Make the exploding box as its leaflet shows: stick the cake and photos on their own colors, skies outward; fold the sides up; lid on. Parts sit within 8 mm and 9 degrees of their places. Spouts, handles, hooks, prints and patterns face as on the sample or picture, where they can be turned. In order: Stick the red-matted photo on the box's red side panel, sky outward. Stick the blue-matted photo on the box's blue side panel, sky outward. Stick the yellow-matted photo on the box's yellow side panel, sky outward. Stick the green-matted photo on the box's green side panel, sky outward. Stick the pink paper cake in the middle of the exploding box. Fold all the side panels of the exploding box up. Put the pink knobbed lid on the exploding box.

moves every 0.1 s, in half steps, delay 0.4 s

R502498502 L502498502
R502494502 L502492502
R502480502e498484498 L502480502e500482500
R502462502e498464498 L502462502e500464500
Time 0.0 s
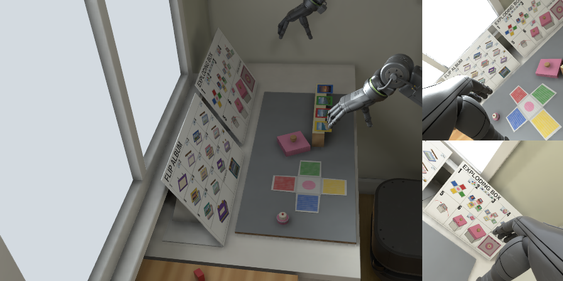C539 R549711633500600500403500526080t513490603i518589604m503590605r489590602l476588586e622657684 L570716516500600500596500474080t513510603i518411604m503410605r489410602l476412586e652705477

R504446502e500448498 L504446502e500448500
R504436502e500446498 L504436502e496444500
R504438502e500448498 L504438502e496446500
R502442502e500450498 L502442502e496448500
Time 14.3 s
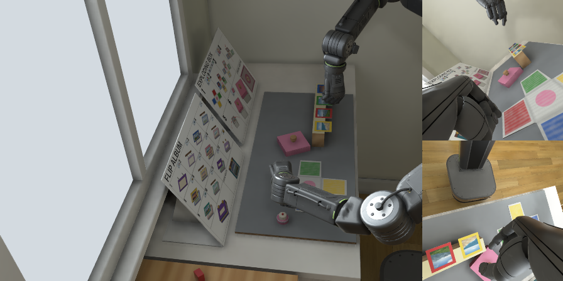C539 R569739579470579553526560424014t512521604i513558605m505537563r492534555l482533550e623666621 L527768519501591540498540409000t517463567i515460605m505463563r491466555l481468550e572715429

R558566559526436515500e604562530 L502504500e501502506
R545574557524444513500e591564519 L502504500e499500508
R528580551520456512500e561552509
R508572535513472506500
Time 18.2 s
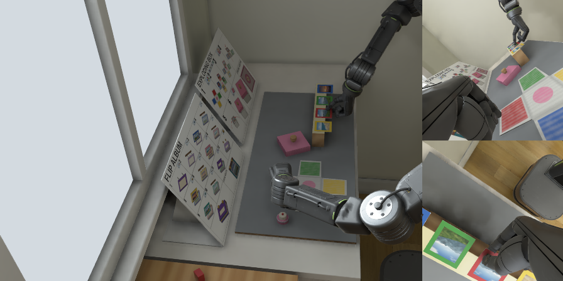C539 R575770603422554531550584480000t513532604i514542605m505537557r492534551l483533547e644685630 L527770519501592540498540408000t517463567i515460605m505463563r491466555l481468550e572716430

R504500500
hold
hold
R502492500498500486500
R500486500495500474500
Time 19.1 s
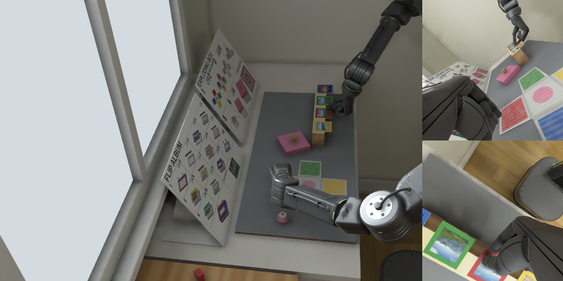C539 R575770603424558531554582479000t512532604i514541605m505537555r492535549l482533545e644685630 L527770519501592540498540408000t517463567i515460605m505463563r491466555l481468550e572716430

R491480495491500463500
R491480495492500467500e451486482
R493480495493500475500
R493480495496500482500
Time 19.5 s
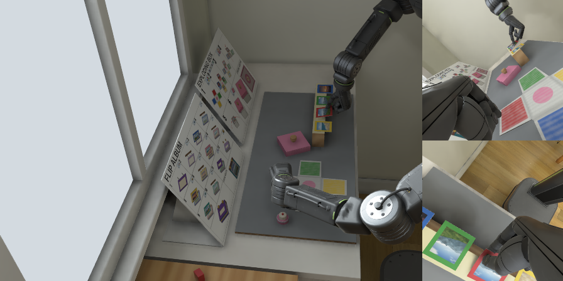C539 R575767603440575528571566476000t512532604i514541605m505537555r492535549l482533545e638681629 L527770519501592540498540408000t517463567i515460605m505463563r491466555l481468550e572716430

R496480497499500494500
R496478498502500504500
R498478498504500516500
R500478500507500525500
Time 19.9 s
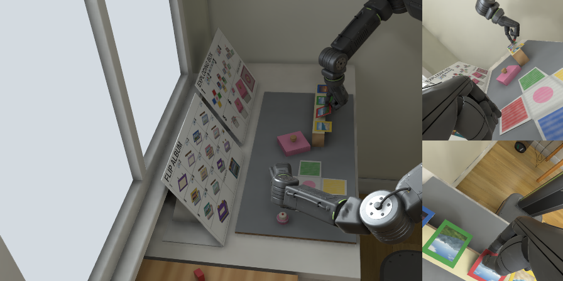C539 R574764602455586524582550473000t513532604i514541605m505537555r492535549l482533545e630679626 L527770519501592540498540408000t517463567i515460605m505463563r491466555l481468550e572716430

R502478500508500533500
R502480498508500535500
R502486498505500526500
R502494498502500514500
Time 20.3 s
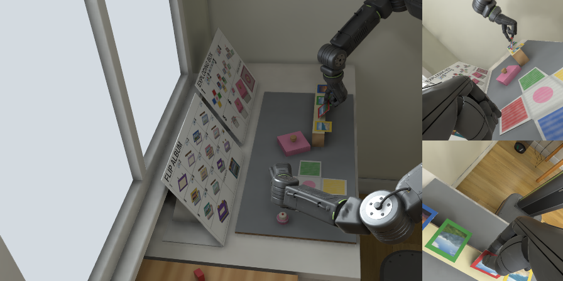C539 R573761602452584525580553474000t512532604i514541605m505537555r492535549l482533545e630677626 L527770519501592540498540408000t517463567i515460605m505463563r491466555l481468550e572716430

R502498498
hold
hold
R494498483
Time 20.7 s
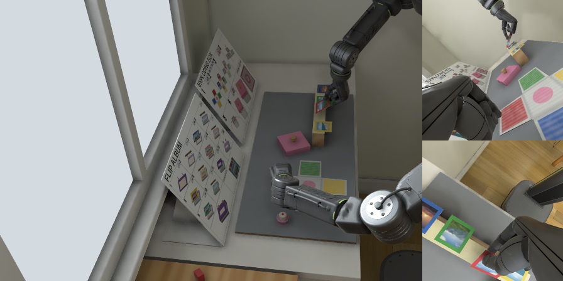C539 R573757602438573528569568476000t512532604i514541605m505537555r492535549l482533545e637677629 L527770519501592540498540408000t517463567i515460605m505463563r491466555l481468550e572716430

R482498466500502502500i501495498r500501499l500501499
R464500438498502504500
R447500416499502506500t502506499e417500466
R434498389497502508500e395500450
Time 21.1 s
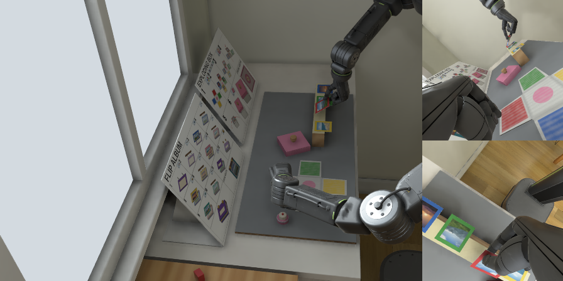C539 R572757602437573528569569476000t512532604i514541605m505537555r492535549l482533545e638677629 L527770519501592540498540408000t517463567i515460605m505463563r491466555l481468550e572716431

R424500374497502510500r500500501l500500501
R421502363495502511500
R419506361495502513500
R421516365495504513500
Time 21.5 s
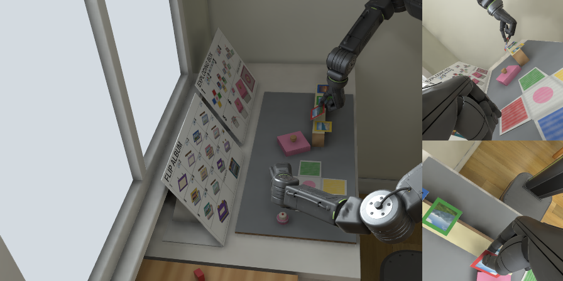C539 R566757591436571528567570475000t513532604i514542605m505537555r492535548l482534544e629677626 L527770519501592540498540408000t517463567i515460605m505463563r491466555l481468550e572716431

R424530372496504515500e411536400
R431546381494504515500e425544400
R438558391494502515500
R446564404494502515500
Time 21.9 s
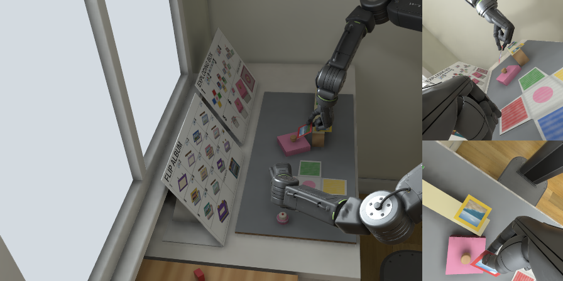C539 R551758567432568528562574472000t513533604i514542605m505537555r492535549l482534545e610679613 L527770519501592540498540408000t517463567i515460605m505463563r491466555l481468550e572716430

R454564419494502515500
R467552442495502513500
R477538460497502508500
R487520479
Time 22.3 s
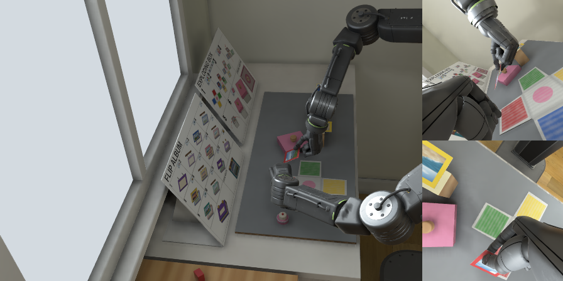C539 R539767547428563528555577469000t513533604i514542605m505537555r492535549l482534545e596687595 L527770519501592540498540408000t517463567i515460605m505463563r491466555l481468550e572716430

hold
hold
hold
hold
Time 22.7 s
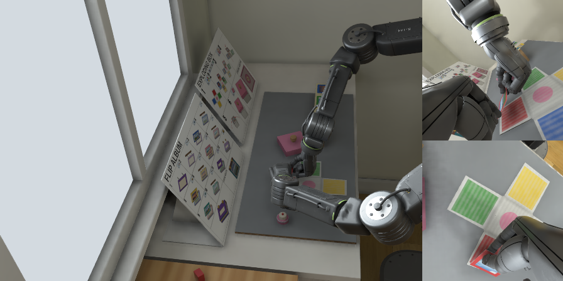C539 R533775536424559528550580466000t513533604i514542605m505537555r492535549l482534545e592695583 L527770519501592540498540408000t517463567i515460605m505463563r491466555l481468550e572716430

hold
hold
R502498504
hold
Ri500495499m500500501
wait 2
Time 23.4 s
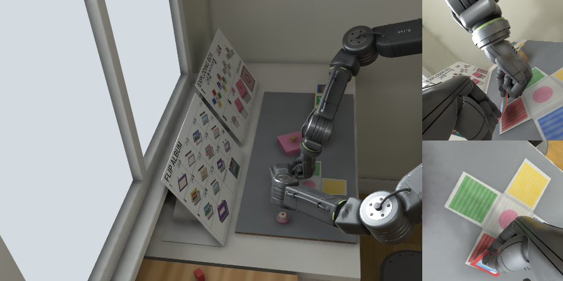C539 R533776536424559528549580466000t513533604i514542605m505537555r492535549l482534545e592696581 L527770519501592540498540408000t517463567i515460605m505463563r491466555l481468550e572716430

hold
R500504500506498499500 L502506518
R500510500510494497500 L503516538
R500520500512494497500 L503528560502502500500
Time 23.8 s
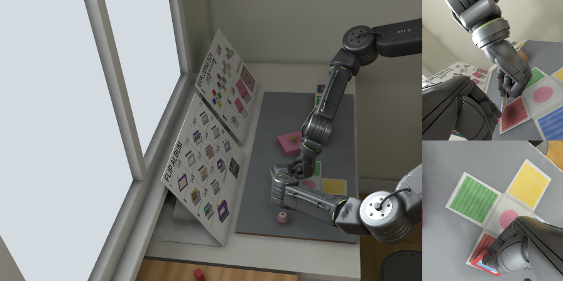C539 R533776536424559528549580466000t513532605i514541605m505537556r492535549l482534545e592696582 L527770519501592540498540408000t517463567i515460605m505463563r491466555l481468550e572716430

R502524500510496497500 L503538570
R504524500 L503544556
R508520499 L504546534
R508514497 L503542512
